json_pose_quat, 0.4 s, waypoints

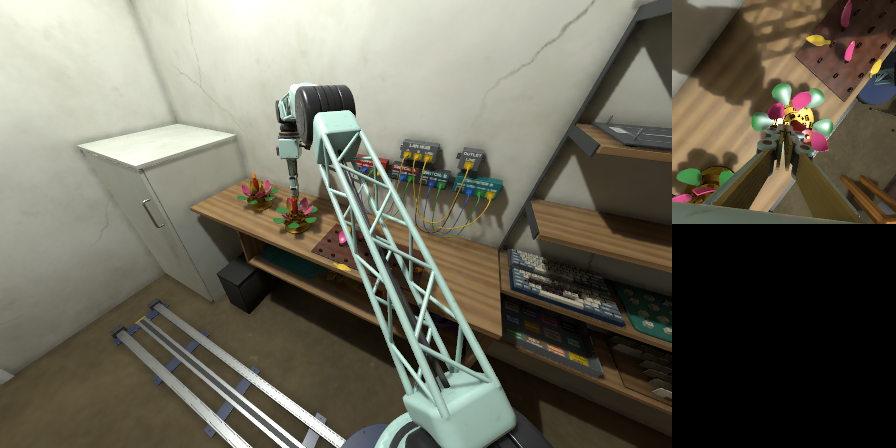R 1015 45 170, -17 5 -98, -93 32 17, 2. Base. Head -20 37. Camera 62 181 682, 75 -27 -60, -34 -94 0
{"arm": {"position": [1.015, 0.045, 0.170], "rotation": [0.053, 0.581, -0.809, -0.069], "gripper": 0.002}, "base": [0.000, 0.000, 0.000], "head": [-0.344, 0.640]}

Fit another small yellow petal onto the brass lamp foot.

{"arm": {"position": [1.011, 0.046, 0.160], "rotation": [0.049, 0.580, -0.811, -0.068], "gripper": 0.000}}
